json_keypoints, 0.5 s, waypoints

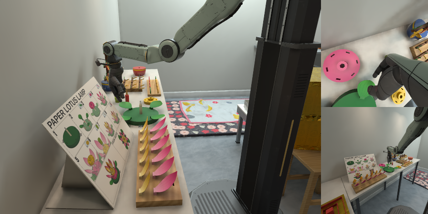R 545 -352 70, -32 57 -76, 22 -73 -64, 16, tips 19 32 148, 20 81 150, 8 52 87, -13 49 79. Base. Camera 572 877 517, -18 -91 -38, -98 20 0
{"arm": {"points": [583.8, -420.3, 160.8, 541.3, -338.7, 81.6, 549.3, -365.3, 58.3], "thumb": [19.5, 31.6, 148.4], "index": [20.3, 81.5, 150.0], "middle": [8.4, 52.3, 87.1], "ring": [-13.1, 48.7, 78.6]}, "base": [0.0, 0.0, 0.000]}

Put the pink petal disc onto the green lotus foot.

{"arm": {"points": [618.8, -383.8, 176.5, 578.2, -322.6, 80.0, 600.9, -344.7, 63.0], "thumb": [19.6, 31.2, 148.2], "index": [20.1, 81.1, 150.1], "middle": [8.3, 52.5, 88.8], "ring": [-13.1, 48.5, 79.4]}, "base": [-0.1, 0.0, 0.000]}
